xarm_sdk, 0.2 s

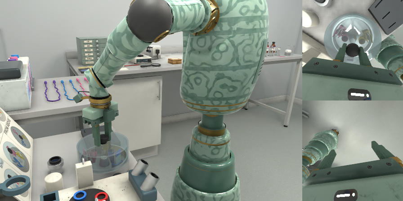R 185 -570 291, 0 0 -100, 0 -100 0, 110. L 282 455 108, 0 0 -100, -19 -98 -1, 37. Base. Camera -139 1014 483, 38 -86 -33, -91 -41 1
right.set_servo_cartesian([185.4, -570.0, 290.6, 180.0, 0.1, 0.0])
right.set_gripper_position(850)
left.set_servo_cartesian([282.4, 454.9, 108.3, -179.7, -0.2, -10.8])
left.set_gripper_position(284)
base.move(0.0, 0.0, 0.0)

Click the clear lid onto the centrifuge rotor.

right.set_servo_cartesian([184.9, -570.3, 290.2, 180.0, 0.0, 0.0])
left.set_servo_cartesian([281.3, 455.1, 110.9, -179.7, -0.2, -10.8])
left.set_gripper_position(477)
